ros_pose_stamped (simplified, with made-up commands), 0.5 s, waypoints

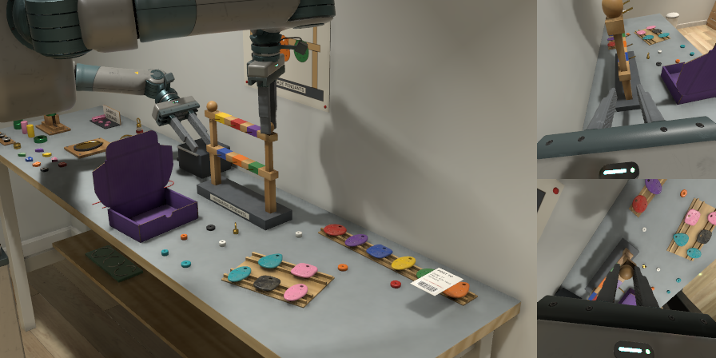R 596 -63 257, 0 -1 -100, -80 -59 0, 28. L 565 231 127, 10 -86 -50, -99 -12 0, 42. Base. Camera -295 -1435 826, 50 77 -40, 83 -55 -2
right_pose: {position: {x: 0.5964, y: -0.0628, z: 0.2566}, orientation: {x: 0.893, y: -0.450, z: 0.004, w: 0.002}}
right_gripper: {position: 0.0282}
left_pose: {position: {x: 0.5646, y: 0.2312, z: 0.1268}, orientation: {x: 0.647, y: -0.575, z: 0.373, w: 0.333}}
left_gripper: {position: 0.0422}
base: {forward: 0.0000, left: 0.0000, turn_left: 0.000}

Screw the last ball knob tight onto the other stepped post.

right_pose: {position: {x: 0.5964, y: -0.0623, z: 0.2567}, orientation: {x: 0.777, y: -0.629, z: 0.003, w: 0.003}}
right_gripper: {position: 0.0242}
left_pose: {position: {x: 0.5646, y: 0.2313, z: 0.1266}, orientation: {x: 0.648, y: -0.575, z: 0.373, w: 0.333}}
base: {forward: 0.0001, left: -0.0001, turn_left: 0.000}
